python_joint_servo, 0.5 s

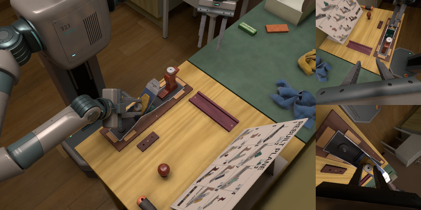R joints 83 48 -91 137 -98 44 -125, 423 -14 80, 1 71 -70, -57 58 58, 37. L joints 113 81 -96 128 -70 72 -13, 471 323 193, 25 -44 -86, -87 -50 0, 58. Torso joints 644. Base. Camera 906 -346 959, -41 37 -83, 70 71 -3
right.servo_j([1.452, 0.832, -1.584, 2.390, -1.707, 0.770, -2.185])
right.gripper.move(0.037)
left.servo_j([1.981, 1.421, -1.674, 2.239, -1.222, 1.252, -0.219])
left.gripper.move(0.058)
torso.move(0.644)
base.move(0.000, 0.000, 0.000)

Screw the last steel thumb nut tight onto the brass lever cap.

right.servo_j([1.448, 0.830, -1.579, 2.387, -1.700, 0.775, -2.364])
right.gripper.move(0.003)
